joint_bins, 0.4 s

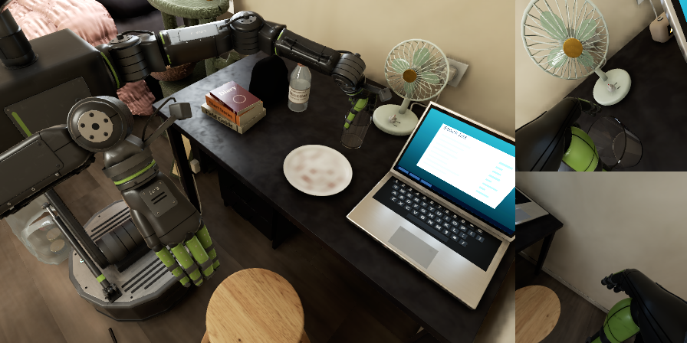R joints 102 10 -76 80 -116 94 -115, 557 18 976, 0 0 -100, 100 0 0, 96, tips 15 -12 123, 21 106 124, 4 106 125, -13 107 122, -28 104 102. L joints 102 64 -110 57 62 -80 84, 497 668 817, -1 0 -100, -3 -100 0, 96, tips 15 12 123, 24 -105 124, 6 -106 125, -9 -41 67, -22 -39 60. Torso joints 249. Camera 806 -74 1431, -46 46 -76, 71 71 0

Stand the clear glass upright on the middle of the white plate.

128 128 128 128 128 128 128 255 128 128 128 128 128 128 128 128 128 128 128 128 128 128 128 121 127 125 127 130 135 133 255 128 128 128 128 128 128 128 128 128 128 128 128 128 128 128 129
